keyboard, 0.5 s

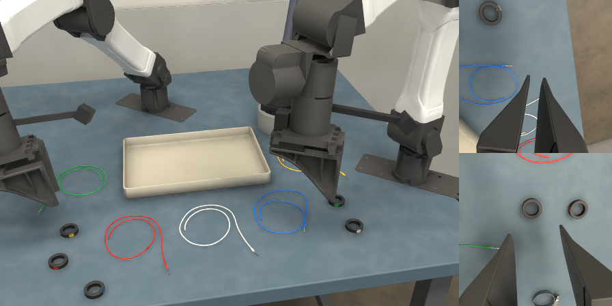R -282 475 635, 18 97 -14, 29 -19 -94, 50. L 148 447 599, -5 99 -15, -30 -16 -94, 13. Camera 553, 0 54 84, 100 1 0

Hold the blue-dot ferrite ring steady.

R> d51 f20 s95 i2 e31 l15 L> a20 f37 w66 k8 e52 l7
